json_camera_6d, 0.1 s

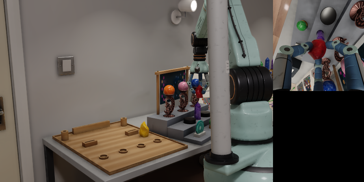R 309 0 1478, 2 98 17, -67 -11 73, 33, tips 0 -24 146, 22 13 146, -22 12 146. Base. Camera 469, -2 -98 -18
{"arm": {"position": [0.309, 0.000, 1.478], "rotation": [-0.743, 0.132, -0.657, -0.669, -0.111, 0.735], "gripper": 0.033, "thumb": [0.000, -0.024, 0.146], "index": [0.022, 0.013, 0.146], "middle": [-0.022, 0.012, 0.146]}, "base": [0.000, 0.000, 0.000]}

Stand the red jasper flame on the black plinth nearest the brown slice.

{"arm": {"position": [0.337, 0.011, 1.518], "rotation": [-0.756, 0.139, -0.639, -0.653, -0.110, 0.749], "gripper": 0.018, "thumb": [0.000, -0.008, 0.139], "index": [0.004, 0.002, 0.137], "middle": [-0.004, 0.000, 0.136]}, "base": [0.000, 0.000, 0.000]}
